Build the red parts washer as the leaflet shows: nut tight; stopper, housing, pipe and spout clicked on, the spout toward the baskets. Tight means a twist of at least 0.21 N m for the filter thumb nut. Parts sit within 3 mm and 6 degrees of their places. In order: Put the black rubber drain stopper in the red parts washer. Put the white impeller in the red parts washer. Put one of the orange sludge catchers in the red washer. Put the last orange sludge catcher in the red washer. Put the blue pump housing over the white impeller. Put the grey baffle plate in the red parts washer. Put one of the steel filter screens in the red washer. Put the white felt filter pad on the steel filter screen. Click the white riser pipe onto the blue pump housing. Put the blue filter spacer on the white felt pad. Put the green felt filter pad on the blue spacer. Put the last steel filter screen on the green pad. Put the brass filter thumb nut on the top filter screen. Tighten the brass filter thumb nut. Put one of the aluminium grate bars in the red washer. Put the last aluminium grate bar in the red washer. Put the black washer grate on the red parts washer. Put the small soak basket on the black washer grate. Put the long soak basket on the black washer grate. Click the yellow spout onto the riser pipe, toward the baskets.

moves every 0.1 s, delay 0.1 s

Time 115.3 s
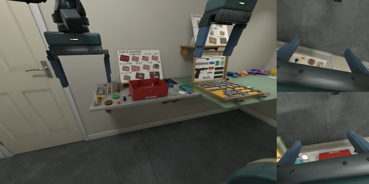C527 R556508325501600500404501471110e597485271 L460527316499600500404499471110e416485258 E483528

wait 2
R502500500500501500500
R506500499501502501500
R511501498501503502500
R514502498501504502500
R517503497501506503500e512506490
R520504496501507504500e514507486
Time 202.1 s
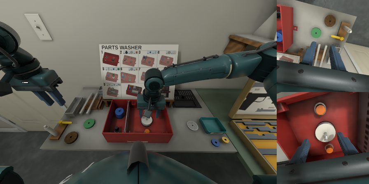C542 R514596314500600501400500503067e584524304 L421566306500600501400500502033e368526258 E500542

R533459496e534482477 L452523487
R539463495e537486473 L457531489499499501500
R543466494 L463537491
R546470494 L474538494
R547473493 L486533496
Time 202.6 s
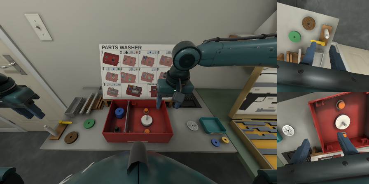C542 R533575311499600501400499503067e602515291 L399581301500600500400500501033e364539237 E500542

R550476493499500499500 L495520499
R551480493 L499508500
R553487492e531510459 L500501500
R551495492500500498500
R540507494
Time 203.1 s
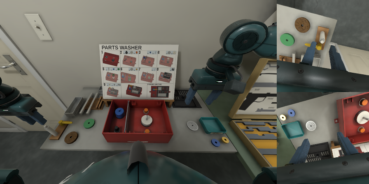C542 R558566306499600500400499503067e621519271 L396588300500600500400500502033e364541233 E500542

R525518497
R512516499
hold
hold
hold
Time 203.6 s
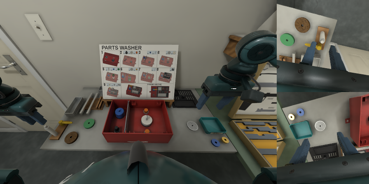C542 R567571305501600500400501503067e627525261 L396588300499600500400499502033e364541233 E500542

L500509501
L501519502
L501528501500500499500
L500531501
L499530500
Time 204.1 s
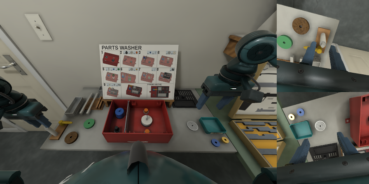C542 R567571305501600500400501503067e627524262 L397596300500600500400500502033e364541233 E500542

L500527500
L500521500
L500516500
L500508500
hold
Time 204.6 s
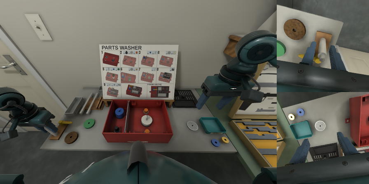C542 R567571305501600500400501503067e627524262 L397608300500600500400500502033e364541234 E500542

hold
L500500500500500500467
hold
hold
hold
hold
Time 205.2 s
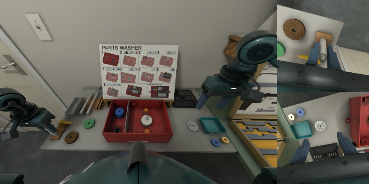C542 R567571305501600500400501503067e627524262 L397608300501600500400501502017e364541234 E500542

hold
L500499500
L500493500
L501484500
L506474502
L514468504
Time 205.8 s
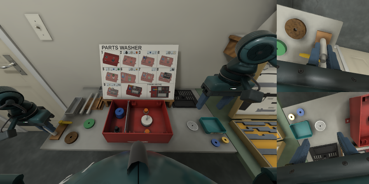C542 R567571305501600500400501503067e627524262 L397605300500600500400500502016e364541234 E500542

L527468509
L539471513
L546476515e506481543
L548480515e510477547
L549482516e514475548
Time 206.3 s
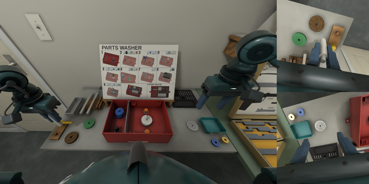C542 R567571305501600500400501503067e627524262 L412590305500600500400500502016e365536247 E500542

L550484516500501500500
L551486517
L551489517
L551491517
L551492517e534482542
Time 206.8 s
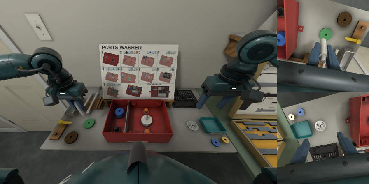C542 R567570305501600500400501503067e627524262 L438582314499600500400499502016e376523273 E500542

L551495517e539483540
L551497517
L549503516
L545509515
L532517510
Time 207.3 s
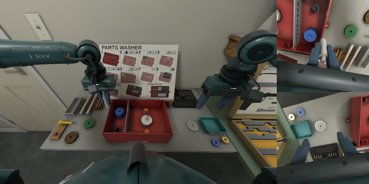C542 R567570305501600500400501503067e627524262 L464580322500600500400500502016e396517293 E500542

L517520506
L506517503
L501511501
L500505500
hold
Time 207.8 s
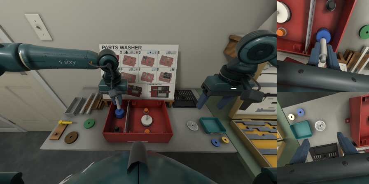C542 R567570305501600500400501503067e627524262 L474588325500600500400500502016e404520300 E500542

hold
hold
L499502500
L498505500
L498506500
L499506500
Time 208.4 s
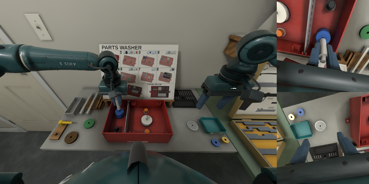C542 R567570305501600500400501503067e627524262 L473589325500600500400500503016e404521300 E500542

L500506500
L500506500e502499501
L500509500
L500512501
L500514500
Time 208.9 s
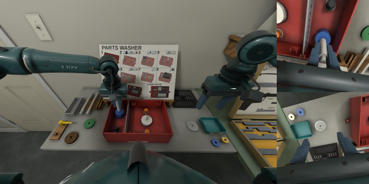C542 R567571305501600500400501503067e627524262 L473593325500600500400500503016e404522300 E500542

L500514501
L499514501
hold
L499514500
hold
hold
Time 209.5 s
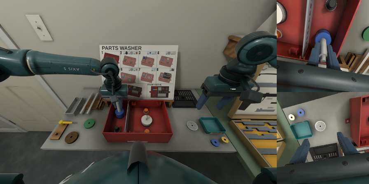C542 R567571305501600501400501503067e627525262 L473594326500600501400500503016e405523301 E500542

L499510500
L500506500500500500500
L500502500
L500499500
L500498500
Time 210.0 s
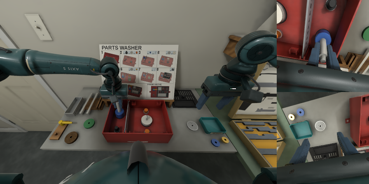C542 R567571305501600500400501503067e627524262 L474594325500600501400500503016e405522301 E500542

hold
hold
R500500500500500500497 L500498500500500500512
hold
hold
R500501500500500500497
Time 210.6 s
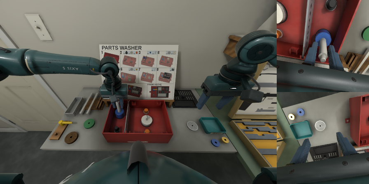C542 R567571305501600500400501503064e627524262 L474593325500600501400500503028e404522301 E500542

hold
R500500500500500500497
hold
R500500500500500500497
hold
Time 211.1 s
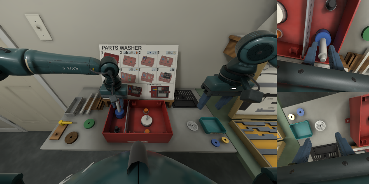C542 R567571305501600500400501503055e627524262 L473594325500600501400500503028e404522300 E500542

R500500500500500500497
hold
R500500500500500500497
R503496498500503500500 L500492500
R509487493500507500500 L500479500
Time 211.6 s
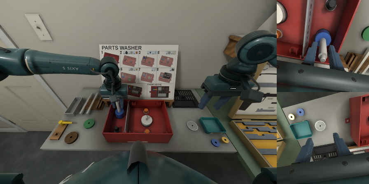C542 R567571305501600500400501503049e627524262 L473593325500600501400500503028e404522300 E500542

R517489488500511500500 L499463499
R524503484500515500500 L497453498e496478490
R529520481500518500500 L488452495e489478485
R530531480500519500500 L475458489e477484478
R527539481500518500500 L462468484e468492472
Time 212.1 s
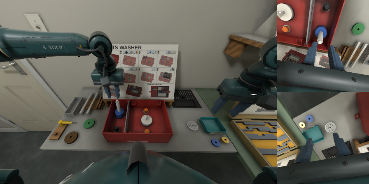C542 R578572298500600500404500528049e631530250 L470573324500600501400500503028e402514296 E500542

R525544483500517500500 L455476482e463498467
R522548485500514500500 L451484481e462504464
R517550488500511500500 L450490480
R512548492500507500500 L449498480
R507542496500504500500 L449506480
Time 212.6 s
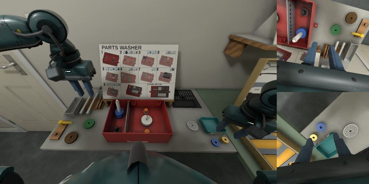C542 R589597290500600500414500551049e633541231 L446563314500600501400500502028e383514279 E500542

R503529498 L458516484
R501514499 L472525490
L486524495
L495513498
hold
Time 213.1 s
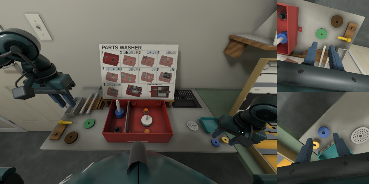C542 R590607289500600500415500553049e633542229 L431571308500600501400500503028e371524264 E500542

hold
R499508501500500499500
R499516502
R499522502
R500522501
R500518500
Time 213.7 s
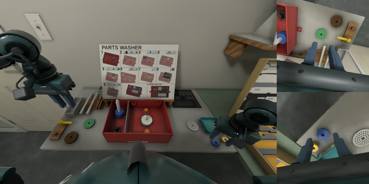C542 R590612290501600500415501553049e633541231 L431571308500600501400500502028e371525264 E500542

R500513500
R500507500
hold
hold
R500500500500500500460
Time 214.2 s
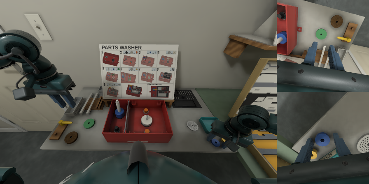C542 R590618290501600500415501553049e633541233 L431571308500600501400500502028e371525264 E500542

R500500500500500500460
R500500500500500500460
R500500500500500500465
hold
hold
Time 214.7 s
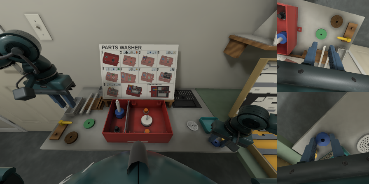C542 R590618290501600500415501553033e633541233 L431571308500600501400500502028e371525264 E500542

R500498500
R499490500
R496479501
R487469504500498500500
R478464507500496500500
R467464511500494500500
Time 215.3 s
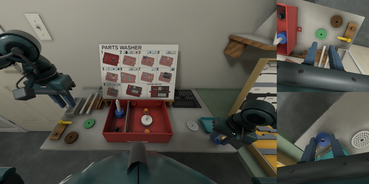C542 R588610290501600500415500553033e633541233 L431571308500600501400500502028e371525264 E500542

R460467513500492500500e495482546 Le500501500
R455473514499491500500e489476554 Le500498500
R453476514500491501500e484475555
R450480515500491501500e477475557
R449482515500491501500e472475555
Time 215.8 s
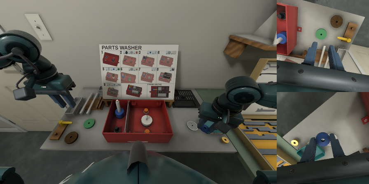C542 R568594297501600500408501540033e629532257 L431572308500600501400500502028e371524264 E500542

R449485515500491501500e466477552
R448486515500490501500 L500500500
R449489516500490501500
R448491516500490501500
R448495516500490501500
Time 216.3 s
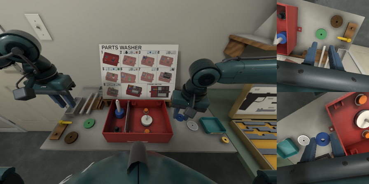C542 R542586305501600500403501524033e611520284 L431571308500600501400500502028e371524264 E500542

R448498515500490501500e452493533
R450503515500490501500e452498529
R454509514500491501500e456502524
R468516510500494501500
R483521505501497500500
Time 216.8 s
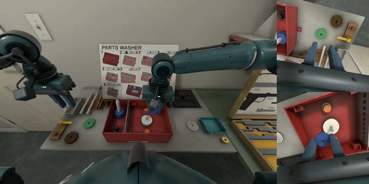C542 R516586313501600499400501507033e587518301 L431572308500600501400500502028e371524264 E500542

R494517502
R499511501
hold
R501502500
hold
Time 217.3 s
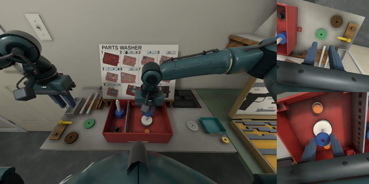C542 R511593315501600500400501504033e582522304 L431572308500600500400500502028e371524264 E500542

hold
R500501498
R500502497
R500504498
R500505500
R500506500
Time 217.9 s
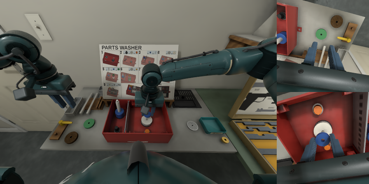C542 R511594314501600500400501504033e582522304 L431572308500600501400500502028e371524264 E500542

R500506500
R500509500
R500512500
R500516500
R500518500
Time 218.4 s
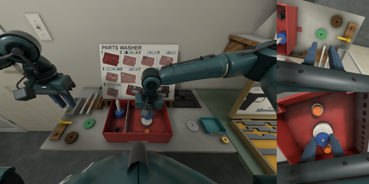C542 R511598314501600500400501504033e582524305 L431572308500600501400500502028e371524264 E500542

R500517500
R500513500
R500507500
hold
hold
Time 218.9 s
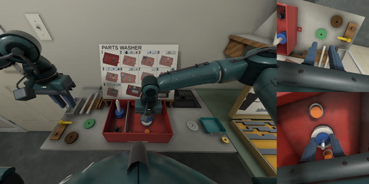C542 R511605314501600500400501504033e581528306 L431572308500600501400500502028e371524264 E500542

hold
R500501500500500501510 L500500500500500501540
R500502500499500501507 L500500500500500501540
R500501500 L500500500500500500538
R500501500500500500500
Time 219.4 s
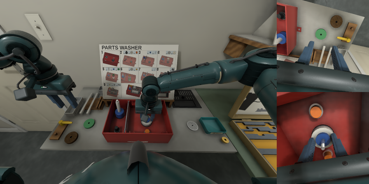C542 R511605314500600500400500504040e581529306 L431572308499600501400499502048e371524264 E500542

hold
hold
hold
hold
R500493500 L500497503
R501480500 L501492506
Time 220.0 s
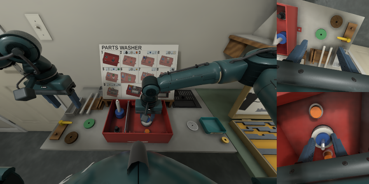C542 R511605314500600500400500504040e581529306 L431572308499600501400499502072e371524264 E500542

R506466500e509479493 L501502509
R515458498e517475488 L501525511
R524455497e526477483 L500545512
R531458496e532482479 L500551510500499500500
R538462495e535486475 L500551507
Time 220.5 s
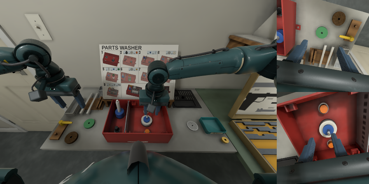C542 R517589313500600500400500504040e588520301 L431580313499600500400499502072e372526267 E500542

R542466494e538489471 L500551505
R544470494 L500547504
R546473494 L500539502500500501500
R549477493 L500526501
R551480493 L500513500
